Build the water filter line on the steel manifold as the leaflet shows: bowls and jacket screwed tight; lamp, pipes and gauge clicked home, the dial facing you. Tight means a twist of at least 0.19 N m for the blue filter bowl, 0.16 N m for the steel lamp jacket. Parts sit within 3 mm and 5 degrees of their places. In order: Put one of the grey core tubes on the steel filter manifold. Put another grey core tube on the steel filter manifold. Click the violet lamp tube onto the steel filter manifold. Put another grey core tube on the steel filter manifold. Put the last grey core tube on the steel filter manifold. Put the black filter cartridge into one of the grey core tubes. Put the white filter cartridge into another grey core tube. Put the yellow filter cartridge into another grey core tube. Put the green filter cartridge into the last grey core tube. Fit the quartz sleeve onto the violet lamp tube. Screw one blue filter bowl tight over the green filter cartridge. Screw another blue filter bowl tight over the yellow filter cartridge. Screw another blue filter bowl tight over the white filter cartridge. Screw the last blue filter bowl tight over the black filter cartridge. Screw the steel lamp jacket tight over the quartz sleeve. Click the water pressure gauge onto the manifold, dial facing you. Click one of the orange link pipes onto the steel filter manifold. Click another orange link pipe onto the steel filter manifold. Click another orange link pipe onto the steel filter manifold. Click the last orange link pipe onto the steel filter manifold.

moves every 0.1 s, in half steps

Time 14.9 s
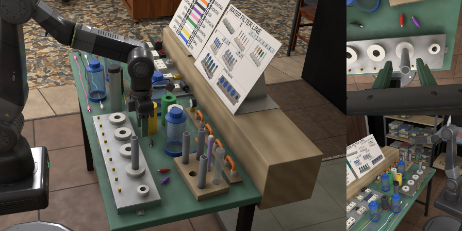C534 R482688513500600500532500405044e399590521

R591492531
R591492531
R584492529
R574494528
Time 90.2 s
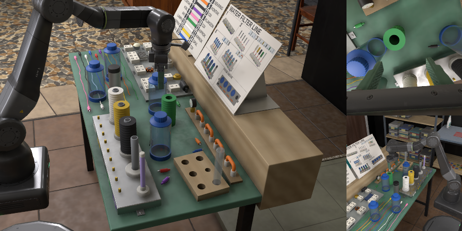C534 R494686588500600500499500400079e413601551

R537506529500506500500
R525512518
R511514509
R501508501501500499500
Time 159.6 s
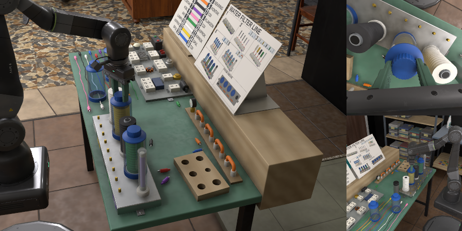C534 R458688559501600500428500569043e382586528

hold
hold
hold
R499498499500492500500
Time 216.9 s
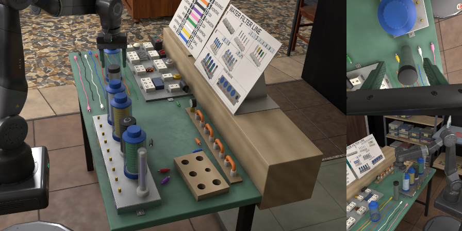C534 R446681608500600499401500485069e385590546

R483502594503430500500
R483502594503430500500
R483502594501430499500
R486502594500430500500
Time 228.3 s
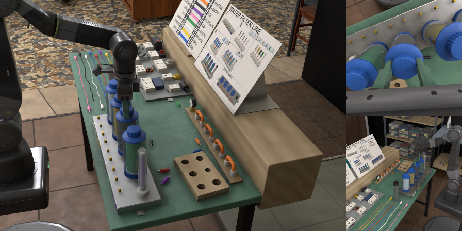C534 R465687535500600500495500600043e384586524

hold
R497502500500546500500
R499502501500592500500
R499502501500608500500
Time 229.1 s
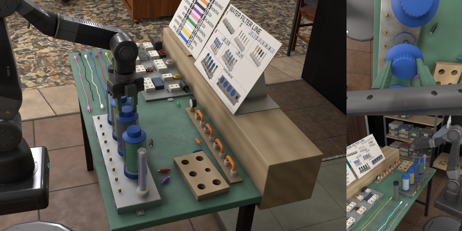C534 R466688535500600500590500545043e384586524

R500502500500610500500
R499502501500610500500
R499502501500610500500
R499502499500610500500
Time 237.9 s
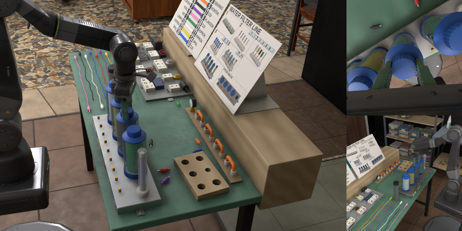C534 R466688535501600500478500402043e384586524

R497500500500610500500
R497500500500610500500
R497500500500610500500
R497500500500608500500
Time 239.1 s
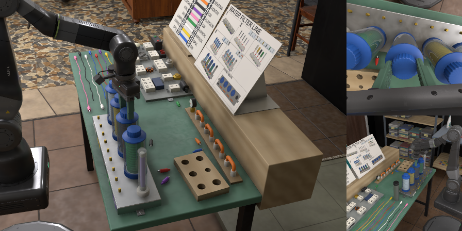C534 R465689535500600499447500585043e385586524

hold
hold
R500498500500498500511
hold
hold
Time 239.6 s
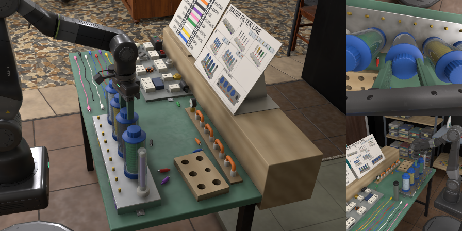C534 R465689535500600499448500585043e385586524

hold
hold
hold
R497500500500494500500
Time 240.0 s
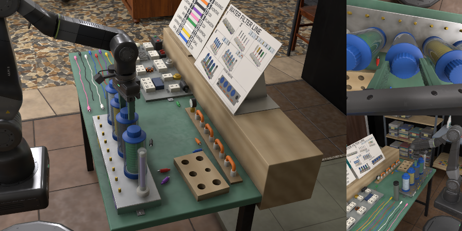C534 R466688535500600499448500585054e385586524

R497500500500454500500
R500500500500412500500
R500500500500394500500
R499500499500392500500
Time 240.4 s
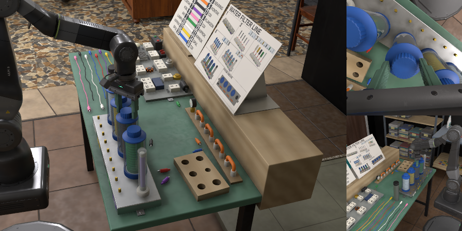C534 R466689535500600499411500545054e385586524

R497498500500390500500
R499498501500390500500
R500500500500390500500
R499500499500390500500
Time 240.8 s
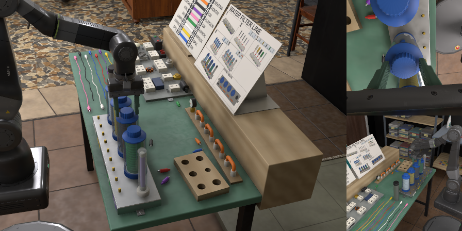C534 R466689535501600499407500464054e384586524

R499500499500392500500
R500498500500392500500
R500498500500390500500
R497500500500390500500
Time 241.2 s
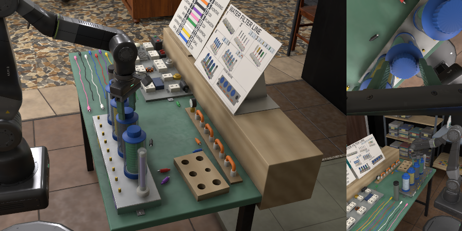C534 R466688535501600500464500407054e384586524

R497500500500390500500
R500500500500390500500
R500500500499392501500
R499498499499392501500
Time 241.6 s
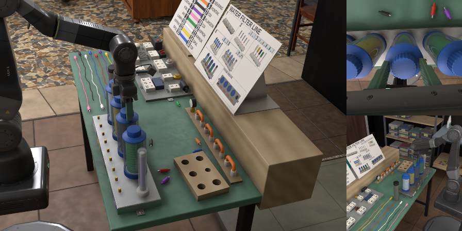C534 R466689535500600500545500411054e385586524

R497498500500390500500
R499500501500390500500
R500500500500390500500
R499500499500390500500
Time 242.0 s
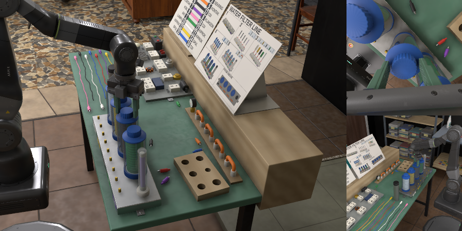C534 R466689535500600500597500474054e385586524

R499498499500392500500
R499498501500392500500
R499500501500390500500
R499500499500390500500
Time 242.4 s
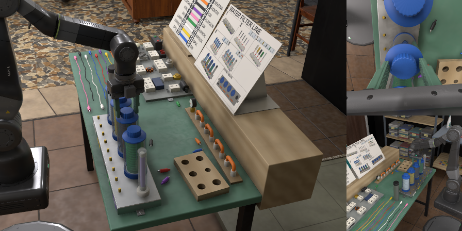C534 R466689535499600500584501554054e385586524

R499500499500390500500
R499500499500390500500
R500498500501390499500
R500498500501398499500
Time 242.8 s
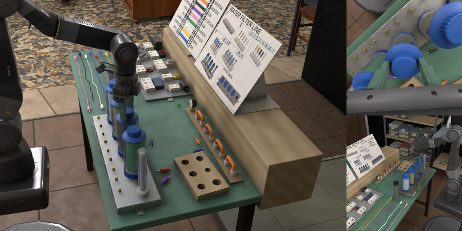C534 R466689535500600500516500599054e385586524

R497500500500438500500
R497500500
R500498500500498500500
R500498500500500500485
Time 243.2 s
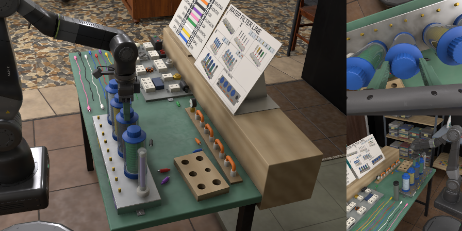C534 R466688535500600500488500599054e385586524

hold
hold
hold
hold
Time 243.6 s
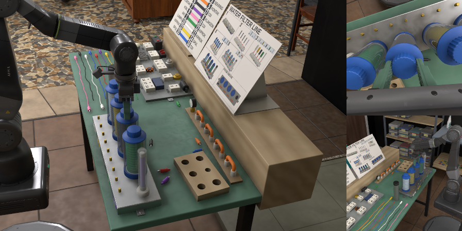C534 R466688535500600500488500599043e385586524

hold
R497500500500508500495
R497500500500546500500
R497500500500588500500
R497500500500606500500
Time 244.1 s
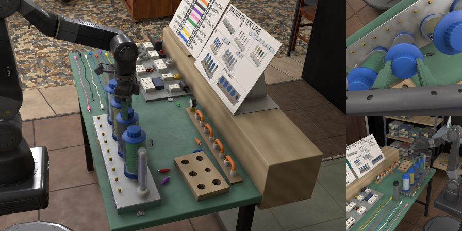C534 R466689535500600500523500597042e385586524

R497500500500608500500
R497500500500610500500
R497500500500610500500
R497500500500608500500
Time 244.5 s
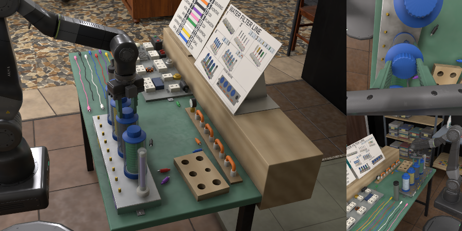C534 R466689535499600500587500549042e385586524

R497500500500608500500
R497500500500610500500
R497500500500610500500
R497500500500610500500
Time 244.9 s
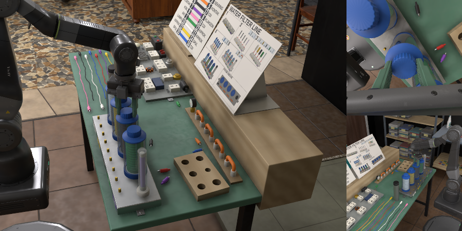C534 R466689535500600500595500468042e385586524

R497500500500610500500
R497500500500610500500
R497500500500608500500
R497500500500608500500
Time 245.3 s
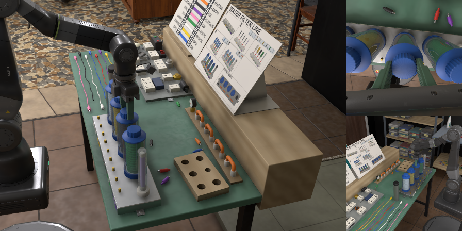C534 R466689535500600500540500408042e385586524

R497500500500610500500
R497500500500610500500
R497500500500610500500
R497500500500610500500
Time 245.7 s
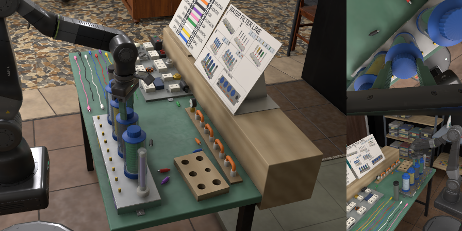C534 R466689535500600500458500409042e384586524

R497500500500608500500
R497500500500608500500
R497500500500610500500
R497500500500610500500
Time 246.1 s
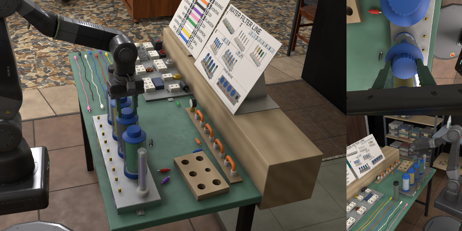C534 R466689535500600500405500470042e385586524

R497500500500610500500
R497500500500610500500
R497500500500608500500
R497500500500608500500
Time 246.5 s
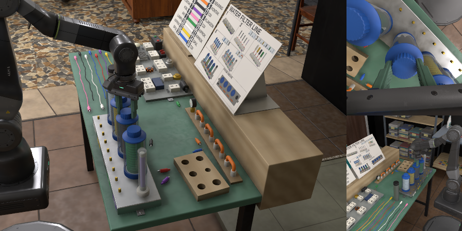C534 R466689535500600500414500551042e385586524

R497500500500602500500
R497500500500564500500
R497500500500522500500
hold
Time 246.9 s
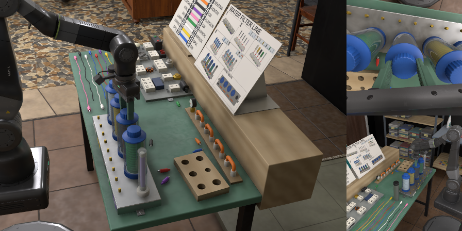C534 R466689535500600499448500586042e385586524

hold
R497500500500498500511
hold
hold
hold
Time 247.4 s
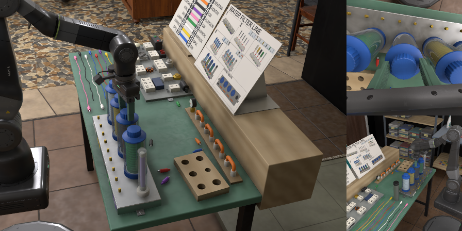C534 R465689535500600499448500585053e385586524

R500498500
R500498500500500500500
R500500500500476500500
R500500500500430500500
R499500499500400500500
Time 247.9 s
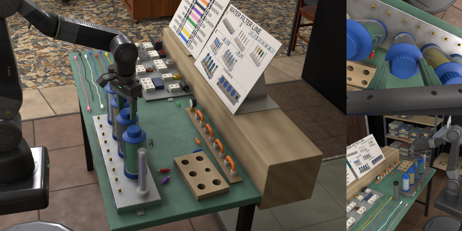C534 R466689535500600499422500562053e385586525

R499500499500392500500
R500498500500392500500
R500498500500392500500
R500500500500390500500
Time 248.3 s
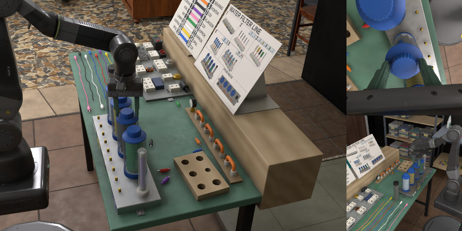C534 R466689535500600499401500485053e385586524

R497500500500390500500
R497498500500416500500
R499498499500460500500
R500500500
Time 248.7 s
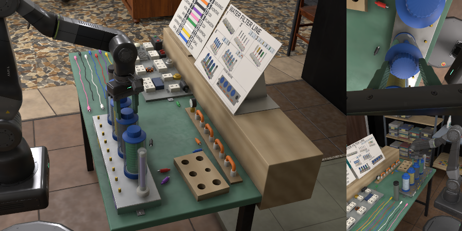C534 R466689535501600500420500439053e385586524

hold
R500500500500502500483
R499498499
hold
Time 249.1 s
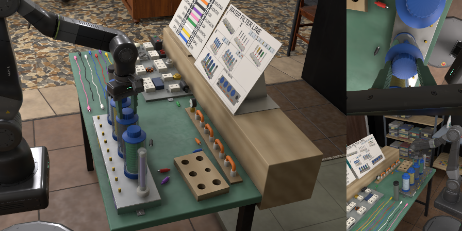C534 R466689535500600500420500440043e385586524

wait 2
R499498501500500500492
R499498501500522500500
R497500500500560500500
R497500500500588500500
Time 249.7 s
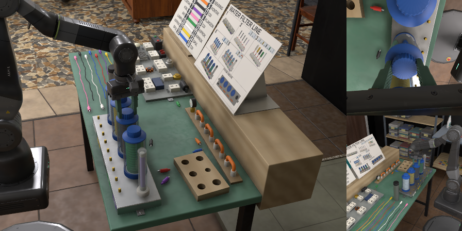C534 R466689535500600500409500458042e385586524

R497500500500596500500
R497500500500590500500
R497500500500582500500
R499500501500570500500
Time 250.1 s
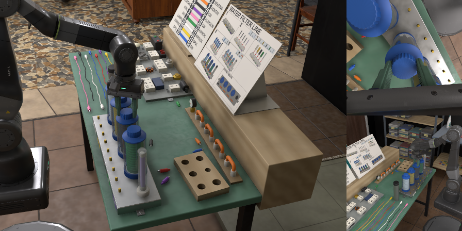C534 R466689535500600499403500525042e385586525

R499500501500556500500
R497498500500546500500
R497498500500538500500
R497498500500532500500
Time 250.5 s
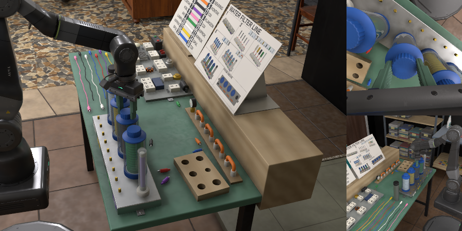C534 R466689535500600499418500558042e385586525

R499498501500526500500
R499498501500518500500
hold
R499498499
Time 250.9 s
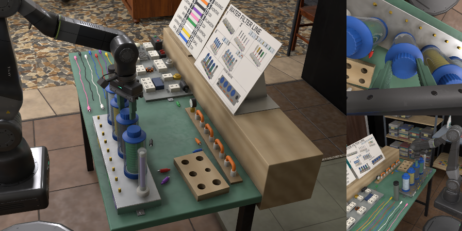C534 R466689535500600499425500566042e385587525

R499498499501506499500
hold
R497498500500506500500
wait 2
R497498500500506500520
hold
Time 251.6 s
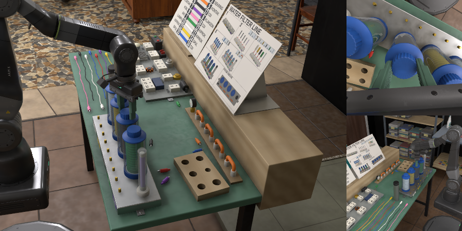C534 R466689535500600500426500567042e385586525

hold
hold
hold
hold
